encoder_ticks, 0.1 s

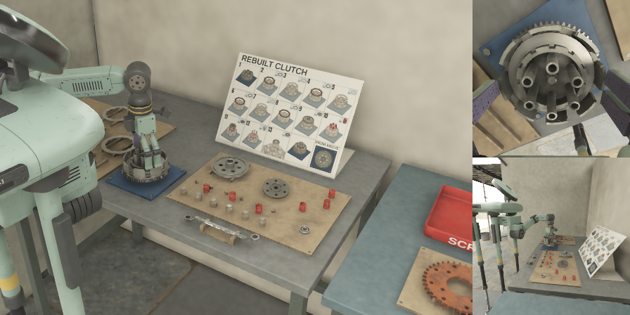R joints -87 108 69 129 63 94 -23, 549 98 66, 1 0 -100, -39 -92 0, 120. Torso joints 585. Base. Camera -301 -855 856, 68 50 -53, 61 -79 3
1063,3273,2828,3512,2765,3121,1782,120,585,0,0,2048

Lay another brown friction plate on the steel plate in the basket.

1062,3280,2814,3502,2751,3131,1787,120,585,0,0,2048
